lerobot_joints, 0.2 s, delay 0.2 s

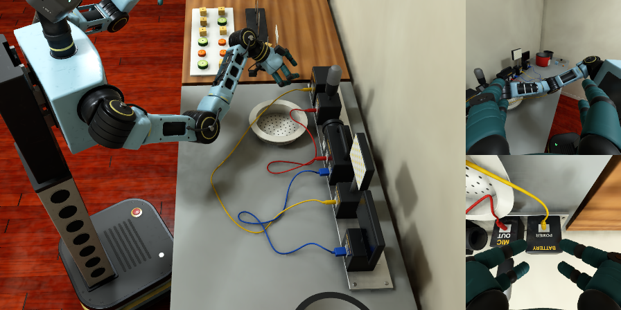R joints 53 2 -34 71 -14 -88 -35, 696 -160 975, 67 -38 -64, 50 87 0, 40, tips 19 -28 112, 19 28 113, -19 28 112, -19 -28 112. L joints 57 28 -15 99 -61 88 -117, 431 66 1239, -18 -96 -22, -98 16 11, 112, tips 19 66 131, 19 -66 131, -19 -66 131, -19 66 131. Torso joints 674. Base. Camera -92 -1047 1981, 34 54 -77, 85 -53 0
{"right_j1.pos": 52.5, "right_j2.pos": 1.7, "right_j3.pos": -34.0, "right_j4.pos": 71.1, "right_j5.pos": -13.7, "right_j6.pos": -88.0, "right_j7.pos": -34.5, "right_grip.pos": 36, "right_thumb_x.pos": 18.6, "right_thumb_y.pos": -28.1, "right_thumb_z.pos": 112.3, "right_index_x.pos": 18.6, "right_index_y.pos": 28.1, "right_index_z.pos": 112.5, "right_middle_x.pos": -18.6, "right_middle_y.pos": 28.1, "right_middle_z.pos": 112.3, "right_ring_x.pos": -18.6, "right_ring_y.pos": -28.1, "right_ring_z.pos": 112.4, "left_j1.pos": 57.2, "left_j2.pos": 28.2, "left_j3.pos": -15.4, "left_j4.pos": 99.3, "left_j5.pos": -61.1, "left_j6.pos": 88.3, "left_j7.pos": -117.0, "left_grip.pos": 100, "left_thumb_x.pos": 18.6, "left_thumb_y.pos": 66.1, "left_thumb_z.pos": 131.0, "left_index_x.pos": 18.6, "left_index_y.pos": -66.2, "left_index_z.pos": 131.0, "left_middle_x.pos": -18.6, "left_middle_y.pos": -66.2, "left_middle_z.pos": 131.0, "left_ring_x.pos": -18.6, "left_ring_y.pos": 66.1, "left_ring_z.pos": 131.0, "t1.pos": 673.8, "forward.pos": 0.0, "left.pos": 0.0, "turn_left.pos": 0.0}

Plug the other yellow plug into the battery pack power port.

{"right_j1.pos": 54.2, "right_j2.pos": -0.5, "right_j3.pos": -32.4, "right_j4.pos": 78.8, "right_j5.pos": -11.7, "right_j6.pos": -100.5, "right_j7.pos": -37.3, "right_grip.pos": 36, "right_thumb_x.pos": 18.6, "right_thumb_y.pos": -28.8, "right_thumb_z.pos": 112.3, "right_index_x.pos": 18.6, "right_index_y.pos": 28.4, "right_index_z.pos": 112.6, "right_middle_x.pos": -18.6, "right_middle_y.pos": 28.6, "right_middle_z.pos": 112.4, "right_ring_x.pos": -18.6, "right_ring_y.pos": -28.5, "right_ring_z.pos": 112.5, "left_j1.pos": 57.2, "left_j2.pos": 28.2, "left_j3.pos": -15.5, "left_j4.pos": 99.3, "left_j5.pos": -61.2, "left_j6.pos": 88.3, "left_j7.pos": -117.0, "left_grip.pos": 100, "left_thumb_x.pos": 18.6, "left_thumb_y.pos": 66.1, "left_thumb_z.pos": 131.0, "left_index_x.pos": 18.6, "left_index_y.pos": -66.2, "left_index_z.pos": 131.0, "left_middle_x.pos": -18.6, "left_middle_y.pos": -66.2, "left_middle_z.pos": 131.0, "left_ring_x.pos": -18.6, "left_ring_y.pos": 66.2, "left_ring_z.pos": 131.0, "t1.pos": 673.8, "forward.pos": -0.1, "left.pos": 0.0, "turn_left.pos": 0.0}
